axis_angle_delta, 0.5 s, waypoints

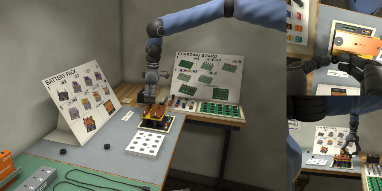R 729 -419 883, 1 3 -100, -10 99 3, 19, tips 0 -21 158, 15 19 160, -15 21 161. Base. Camera 459 615 1320, 27 -90 -35, -96 -30 1

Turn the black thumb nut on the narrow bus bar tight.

position: 0.0 -0.1 -0.1; rotation: 0.07 -0.15 0.99 0.7; gripper: 0.9; thumb: 0.0 0.5 0.0; index: 0.0 -0.5 0.0; middle: 0.0 -0.6 -0.1
base: 0.0 0.0 0.0
